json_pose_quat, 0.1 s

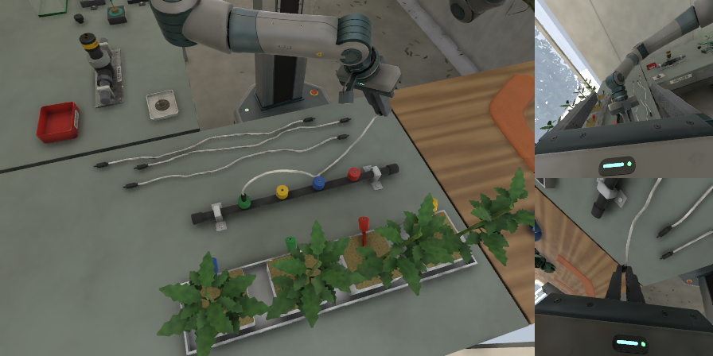R 639 -29 94, 6 54 -84, -84 -43 -34, 10. L 563 41 355, 6 -98 -19, -95 0 -31, 128. Camera 1051 -488 676, -47 17 -87, 33 94 1
{"right": {"position": [0.639, -0.029, 0.094], "rotation": [0.260, -0.839, 0.466, 0.107], "gripper": 0.010}, "left": {"position": [0.563, 0.041, 0.355], "rotation": [0.357, 0.471, -0.610, 0.528], "gripper": 0.128}}

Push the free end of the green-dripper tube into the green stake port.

{"right": {"position": [0.653, -0.058, 0.116], "rotation": [0.260, -0.864, 0.430, 0.016], "gripper": 0.000}, "left": {"rotation": [0.356, 0.471, -0.610, 0.528]}}
